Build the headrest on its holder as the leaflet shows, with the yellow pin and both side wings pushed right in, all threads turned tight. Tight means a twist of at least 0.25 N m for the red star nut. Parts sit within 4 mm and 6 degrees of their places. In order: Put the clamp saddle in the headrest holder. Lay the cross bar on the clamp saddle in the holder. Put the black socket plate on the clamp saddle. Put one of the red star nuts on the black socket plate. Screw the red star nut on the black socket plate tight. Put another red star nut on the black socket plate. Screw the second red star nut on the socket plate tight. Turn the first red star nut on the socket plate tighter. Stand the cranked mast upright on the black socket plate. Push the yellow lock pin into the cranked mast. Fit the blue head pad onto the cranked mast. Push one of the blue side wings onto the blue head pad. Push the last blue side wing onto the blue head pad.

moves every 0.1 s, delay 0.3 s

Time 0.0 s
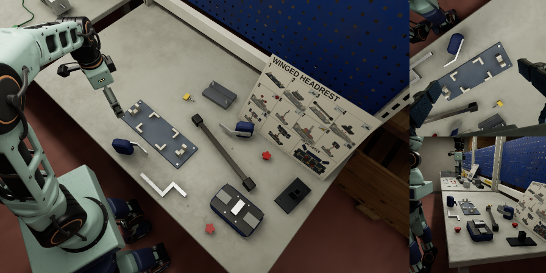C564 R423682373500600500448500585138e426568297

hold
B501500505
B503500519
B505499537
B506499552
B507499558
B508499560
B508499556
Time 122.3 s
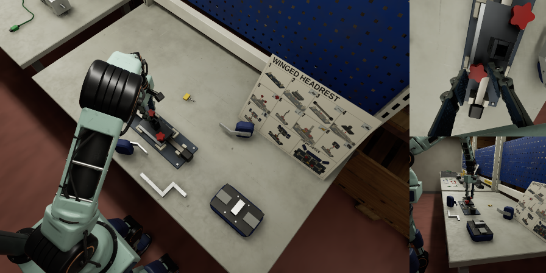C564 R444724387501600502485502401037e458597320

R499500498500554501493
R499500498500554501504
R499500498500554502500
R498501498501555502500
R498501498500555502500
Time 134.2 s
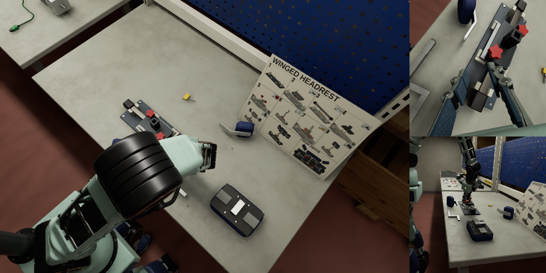C564 R469719340455579541506458590040e480586276

R497513451492518524500
R496510458492514521500
R497506470493510516500
R497504480495506511500
R498502489497503506500
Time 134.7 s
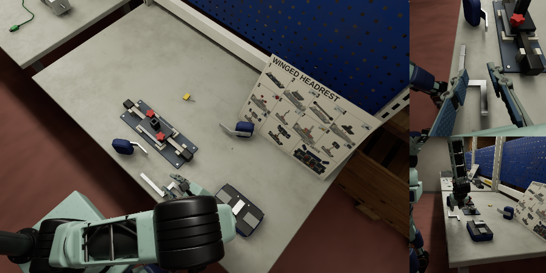C564 R470728309440559554558486580040e497602259

R500501497499501502500
hold
hold
R495504504
R489509509
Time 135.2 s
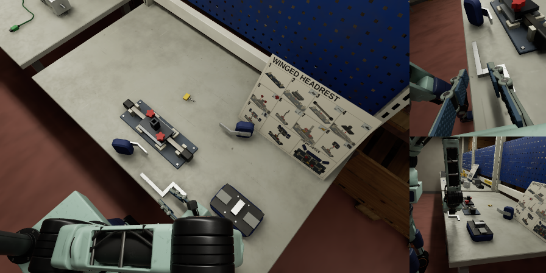C564 R469729301437553556566500575040e500605256

R483514515
R480517519
R480517518
R483514515
R489508509
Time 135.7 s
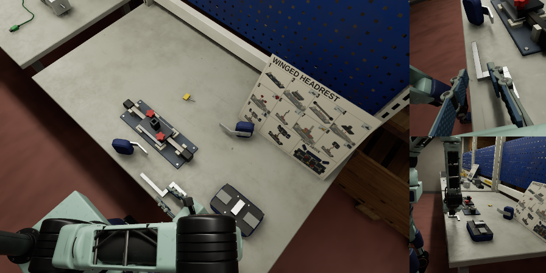C564 R465733305436553556566500575040e502609258

R494504505
hold
R500501500
R500500500500501500460
R500500500
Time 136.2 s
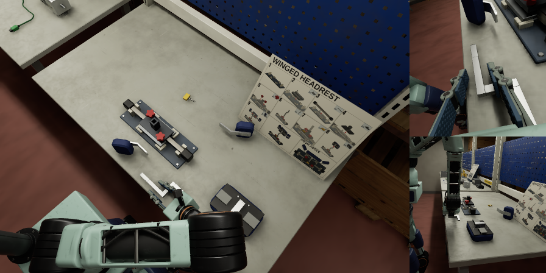C564 R457740312436553556566500575040e505615260

R500500500500500500500
hold
hold
hold
hold
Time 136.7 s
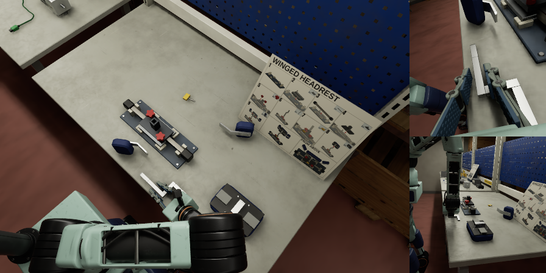C564 R457740312437553556567500575014e505616260

hold
R500494500
R501487500
R505477502498500497500
R511470504495500494500
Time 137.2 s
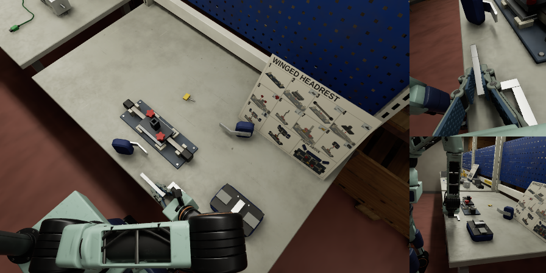C564 R457740312437553556567500575013e505616260

R520467510491499491500
R528467518489499488500
R533468527487500485500
R533469534486500484500
R529469541487500485500
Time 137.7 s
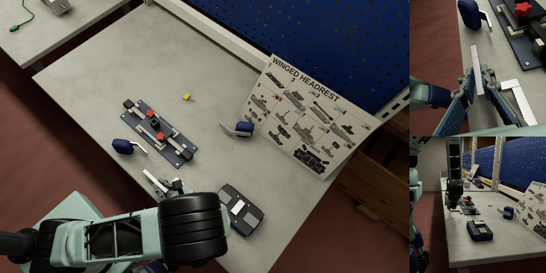C564 R464725315443566549566501575013e487591269

R523469545489500486500
R517469548489500486500
R509470550489501487500
R500471550490501487500
R494471551489500487500
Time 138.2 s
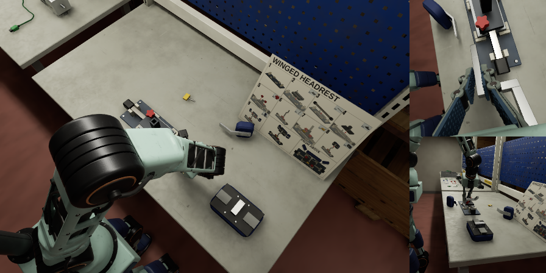C564 R478710334464588531566501575013e464577281

R485473549489500487500
R477474546489500487500
R469476541489500486500
R463480536488500485500
R456486528485500482500
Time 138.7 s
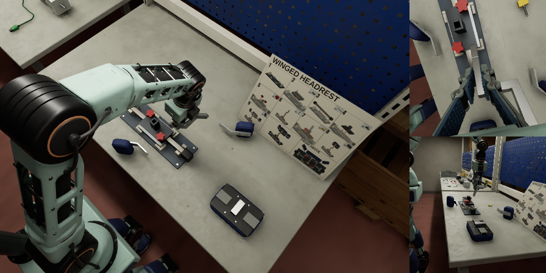C564 R477694362487599510566501575013e447575294

R455494518483501481500
R462504506484500481500
R471511497485500482500
R484514492488500486500
R493512492492500491500
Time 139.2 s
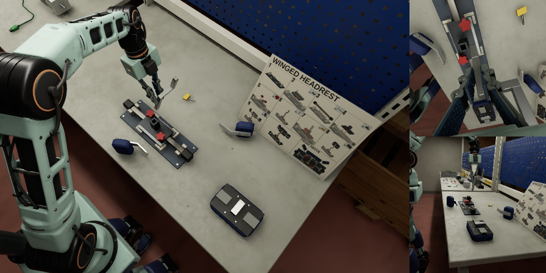C564 R454685380522595480567500574013e425584316

R499507495496500496500
hold
hold
hold
R500501499
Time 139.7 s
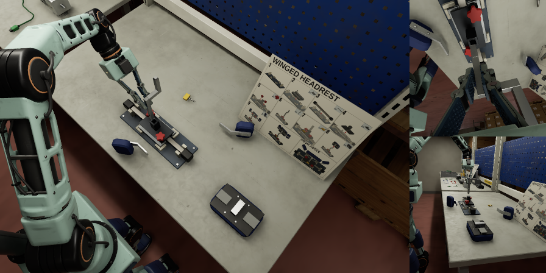C564 R448691377540585465567499575013e418591323

R500503499500500499500
R500505499
R500505499
R501505499500499499500e503501501
R501504499
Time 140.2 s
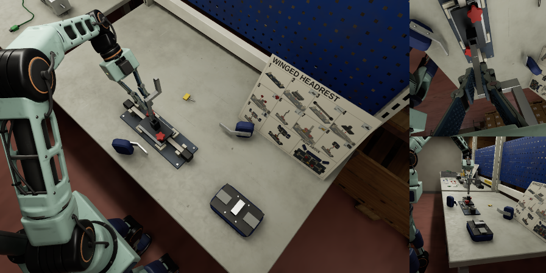C564 R448691376540585465567499575013e418591323

R501504499
R500504500
R500505500
R500505500
R500505499
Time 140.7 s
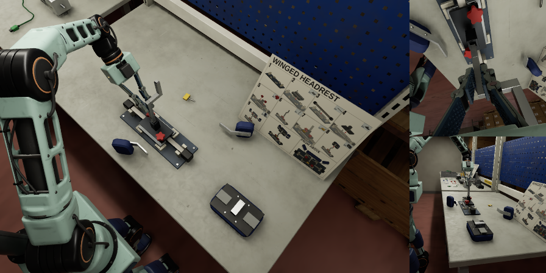C564 R448695376541584465566499575013e418592324

R500505499500500499500
R500504500
R500504500
R500505500
R500505499
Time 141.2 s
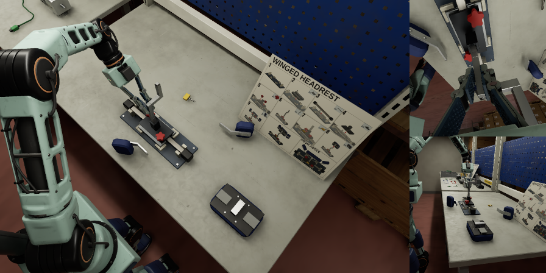C564 R448698376541585466566498575013e418593325

R500505499
R500504500
R501504500
R501505500
R500505500
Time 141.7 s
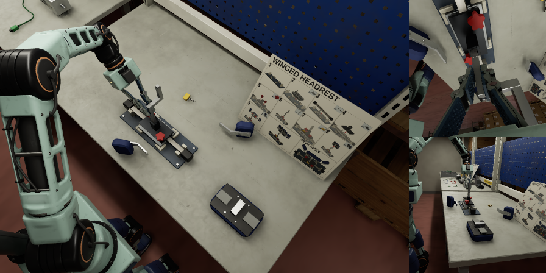C564 R448701376541585466566498575013e418595326

R500505499
R500505499
R500504499
R501504500
R501505500
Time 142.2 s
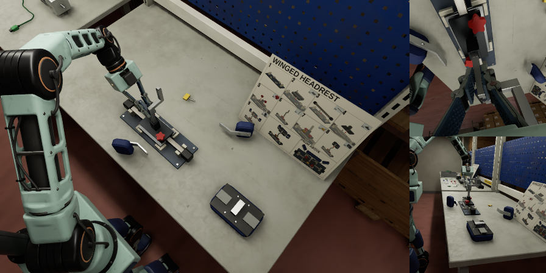C564 R448704376541585466566498575013e418596327

R501505500
R500505499
R500503499
hold
hold
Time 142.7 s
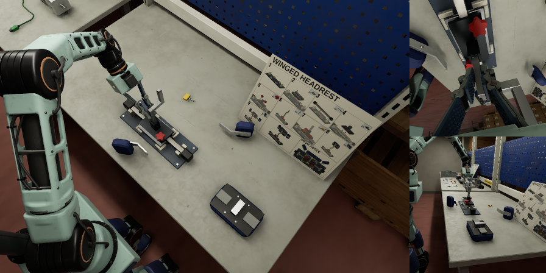C564 R448707376541585466566499575013e418597328

R500499500
hold
hold
hold
R500500500500500500516
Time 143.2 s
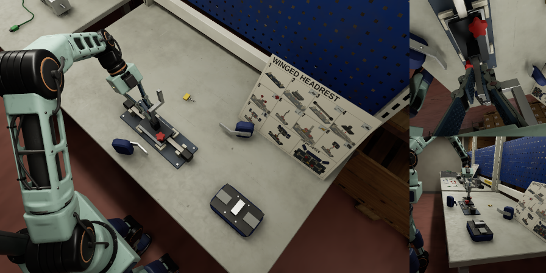C564 R448707376541584466566498575013e417597328

hold
hold
hold
R499499501
R498496502
R495490504
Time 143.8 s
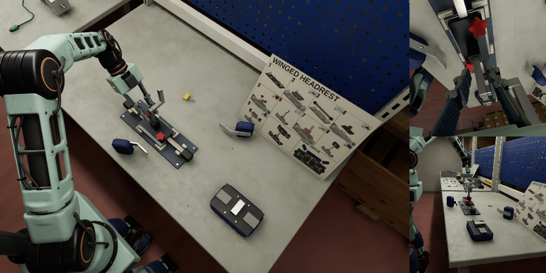C564 R448707376541584466566498575029e418597328

R490481507
R487474510
R485470513500499500500
R485470514499497501500
R490477514497492504500
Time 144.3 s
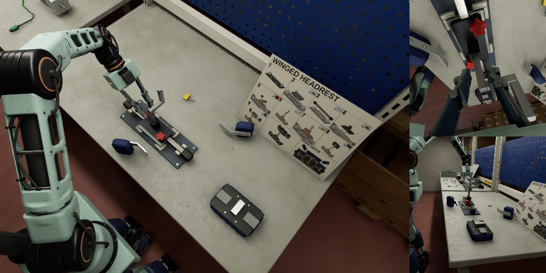C564 R446702378541584466566498575029e417596328

R497487515495487507500
R506499515493480510500
R510508514492475513504
R513511513492472514500
R515513514492470514507
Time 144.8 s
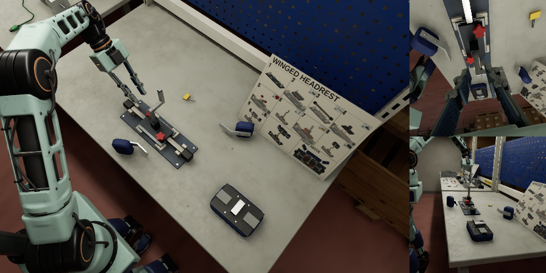C564 R440689386540586468556505582029e416596327

R515514514492469515500
R515514514493469514504
R515513514494468513500
R515514513494468513503
R515513513495469512500
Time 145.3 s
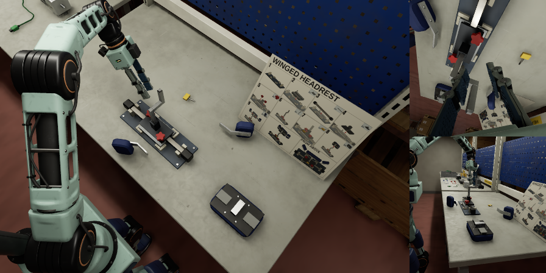C564 R448696394532591473496529595039e428601331

R516513513496468512503
R515512512496468511500
R515513512496467511504e525512502
R515513512497467511500
R516513512498467510503
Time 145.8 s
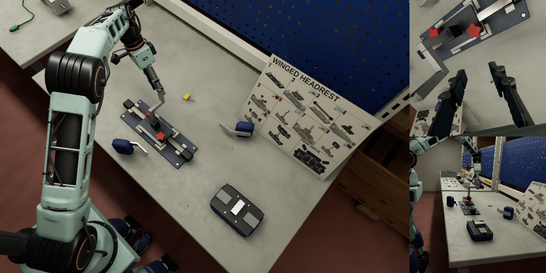C564 R455702401525595480441531574048e437605333

R515511512498467509500
R515512512498466509500
R516512511499466509500
R516512511500467508500
R515511511501467507500
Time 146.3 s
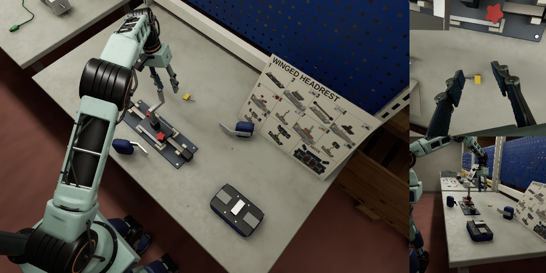C564 R464709408517598487404519521055e449612334

R515511511502466507500
R516511510502465506500
R516511509502467506500
R513510509502470505500
R512508508503475504500
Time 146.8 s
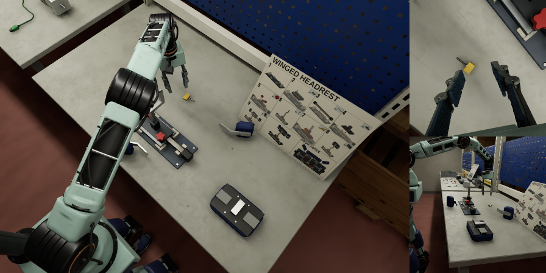C564 R472716414508600494409504458055e459621334

R508506505502482503500
R505503503501489501500
R502502502501495500500
hold
hold
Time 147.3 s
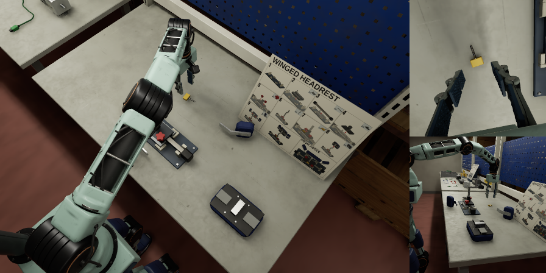C564 R479721418500600499442499419055e466629335

R499506500500500500500
R498515500
R497526501500499500500
R498531502
R499530501
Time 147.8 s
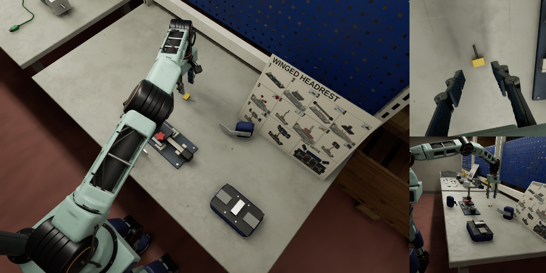C564 R479722418500600500445500416055e466630335

R500525500
R500516500
R500509500
R500503500
hold
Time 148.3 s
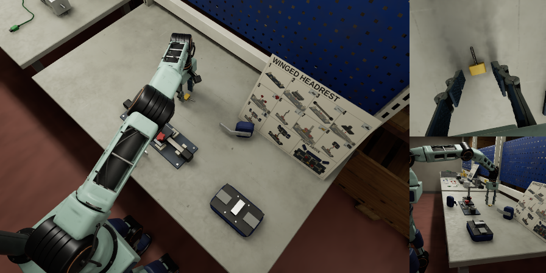C564 R478737419500600499446500416055e466639337

hold
R500500501500500500460
R500500501500500500460
R499500500500500500460
R499500499500500500460
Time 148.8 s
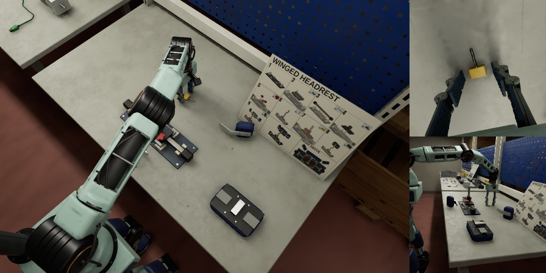C564 R479739419500600500446500416055e466640337

R500500500500500500468
hold
R500500500
hold
hold
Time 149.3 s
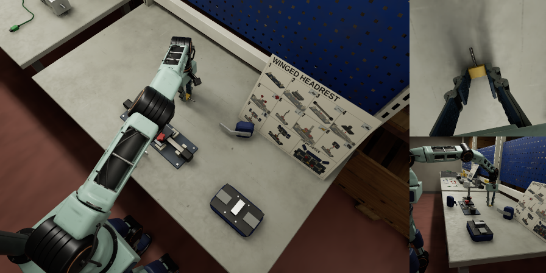C564 R478739419500600500446500416031e466640337

hold
R500494500e503498498
R500487500500501500500
R500476499500505500500
R499466498500511500500
R499456497500519500500
R498450496499525500500
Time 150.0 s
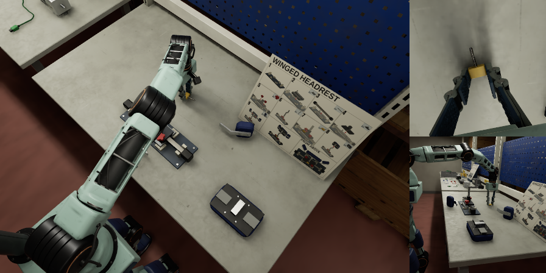C564 R478735419500600500445500417031e466636336

R496449494499530501500
R494451493499533501500
R494453491499534500500
R493454490500535500500
R491459487500534500500
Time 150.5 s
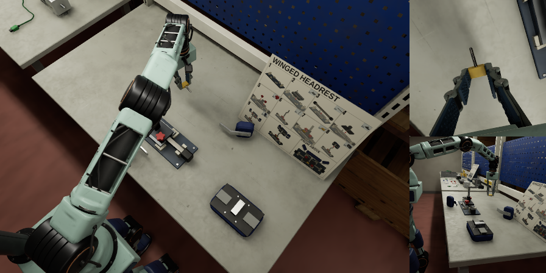C564 R477710417500600500414500449031e464619331

R491462486499535500500e493474486
R489465485499535501500
R489468484499534501500
R489470483499534500500
R487473482499535500500
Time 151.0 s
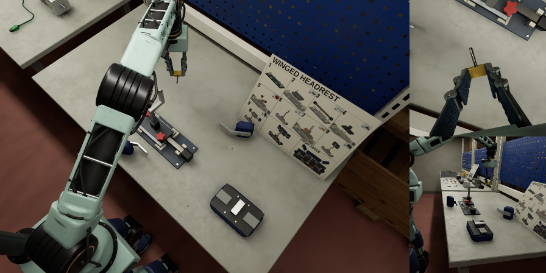C564 R472686410501600500401501513031e459602323

R487477481500535500500
R487479480500535500500
R486483479499534501500
R485486479499535501500
R485489479499535500500
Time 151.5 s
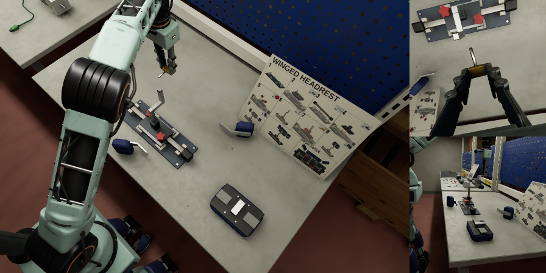C564 R466672400501600501430500572031e451587313

R485492478499535500500
R485496478500535500500
R486499479500535500500
R486502479499534500500
R486505480499534501500
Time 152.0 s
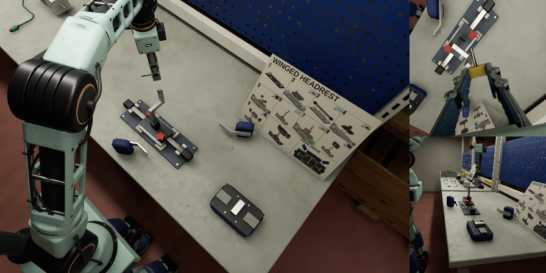C564 R458666389500600500483500599031e444579304

R486508480500535500500
R486511480500535500500
R487516480499534500500
R488519482499534500500
R488523483500535500500
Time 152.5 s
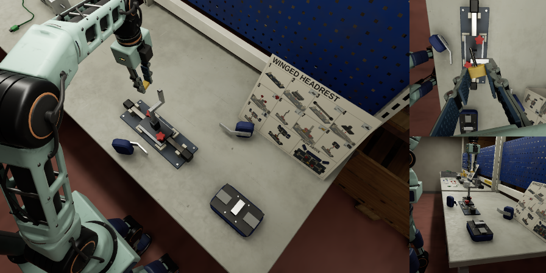C564 R450668377500600500554499584031e435571293

R488525484500535500500
R489529484500536500500
R491530487500533500500
R494526490500525500500
R496520493500518500500e494502506
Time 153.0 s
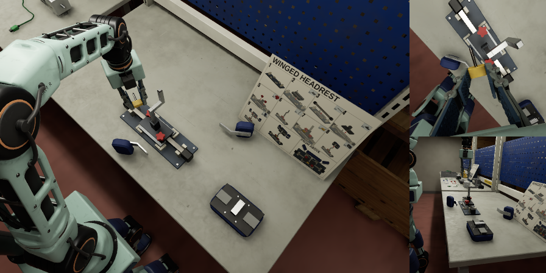C564 R443681367500600500595500532031e431570290

R496517495500515501500e482503508
R496517495500514500500e472504511
R496519496500515500500e467506513
R497525495500519500500e463511519
R498530495500523499500e459516523
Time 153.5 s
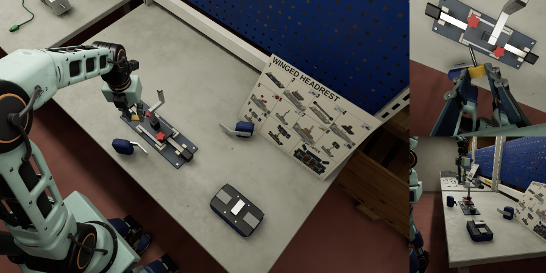C564 R440692362499600500600501494031e427571293

R498533496500524499500e459520525
R497536497500525499500e460526528
R498535497500523499500e464529527
R500526498500517500500e474523519
R500516498501511500500e484515512
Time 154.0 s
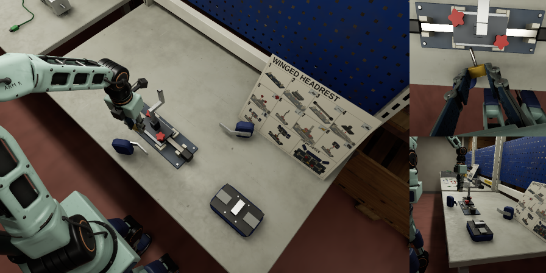C564 R438707360499600500590500457031e406578304

R500507499e492507505
R500501500500501500500e498502501
Re501500500
hold
R500500501
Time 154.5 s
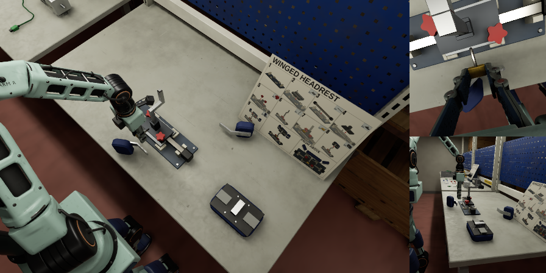C564 R438719359500600500574500433031e394589313

R501500502
R503500504e496505504
R503500504e495506504
R503501504e497505504
R504500504e499504504
